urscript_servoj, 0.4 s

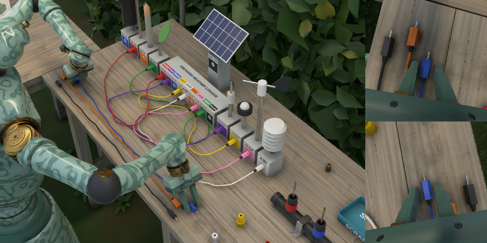R joints 124 68 -127 101 -143 101 -94, 504 -512 856, 6 -47 -88, -99 -13 1, 27. L joints 118 40 -118 124 -132 119 -41, 409 256 857, -6 46 -88, 99 13 0, 27. Torso joints 219. Base. Camera 17 -1444 2279, 32 63 -71, 88 -48 -3
servoj([2.1718, 1.1932, -2.2138, 1.7558, -2.4884, 1.7594, -1.6415]) # right
rq_move(192) # right
servoj([2.0575, 0.6932, -2.0540, 2.1696, -2.2959, 2.0754, -0.7118]) # left
rq_move(192) # left
set_torso([0.219])
set_base([0.000, 0.000, 0.0000])

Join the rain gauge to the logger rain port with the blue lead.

servoj([2.1688, 1.1946, -2.2137, 1.7556, -2.4884, 1.7557, -1.6399]) # right
rq_move(254) # right
servoj([2.0557, 0.6924, -2.0550, 2.1669, -2.2968, 2.0736, -0.7125]) # left
rq_move(254) # left
set_base([0.000, 0.000, -0.0004])
